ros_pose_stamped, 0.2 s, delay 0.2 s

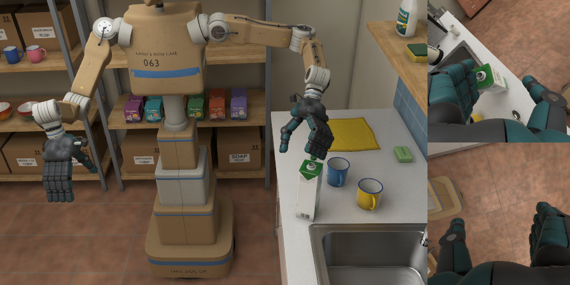R 656 -247 1107, 18 18 -97, 95 -29 13, 156, tips 0 -96 181, 43 93 184, 14 93 184, -14 93 184, -43 93 184. L 563 542 1163, 68 -27 -68, -60 -73 -32, 107, tips 0 70 180, 43 -63 184, 14 -63 184, -14 -63 184, -43 -63 184. Camera 1747 369 2034, -81 -9 -58, -6 100 -7
right_pose: {position: {x: 0.6560, y: -0.2468, z: 1.1070}, orientation: {x: -0.793, y: -0.596, z: -0.128, w: 0.017}}
right_gripper: {position: 0.1564}
right_thumb: {thumb_x: 0.0000, thumb_y: -0.0958, thumb_z: 0.1806}
right_index: {index_x: 0.0427, index_y: 0.0929, index_z: 0.1837}
right_middle: {middle_x: 0.0142, middle_y: 0.0929, middle_z: 0.1837}
right_ring: {ring_x: -0.0142, ring_y: 0.0929, ring_z: 0.1837}
right_little: {little_x: -0.0427, little_y: 0.0929, little_z: 0.1837}
left_pose: {position: {x: 0.5632, y: 0.5425, z: 1.1631}, orientation: {x: -0.841, y: 0.364, z: -0.400, w: 0.015}}
left_gripper: {position: 0.1070}
left_thumb: {thumb_x: 0.0000, thumb_y: 0.0696, thumb_z: 0.1804}
left_index: {index_x: 0.0427, index_y: -0.0632, index_z: 0.1836}
left_middle: {middle_x: 0.0142, middle_y: -0.0632, middle_z: 0.1836}
left_ring: {ring_x: -0.0142, ring_y: -0.0632, ring_z: 0.1836}
left_little: {little_x: -0.0427, little_y: -0.0632, little_z: 0.1836}

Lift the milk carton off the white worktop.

right_pose: {position: {x: 0.6564, y: -0.2470, z: 1.1067}, orientation: {x: -0.793, y: -0.596, z: -0.128, w: 0.017}}
left_pose: {position: {x: 0.5911, y: 0.5864, z: 1.1773}, orientation: {x: -0.904, y: 0.214, z: -0.363, w: -0.072}}
left_gripper: {position: 0.0949}
left_thumb: {thumb_x: 0.0000, thumb_y: 0.0595, thumb_z: 0.1804}
left_index: {index_x: 0.0427, index_y: -0.0590, index_z: 0.1836}
left_middle: {middle_x: 0.0142, middle_y: -0.0590, middle_z: 0.1836}
left_ring: {ring_x: -0.0142, ring_y: -0.0590, ring_z: 0.1836}
left_little: {little_x: -0.0427, little_y: -0.0590, little_z: 0.1836}
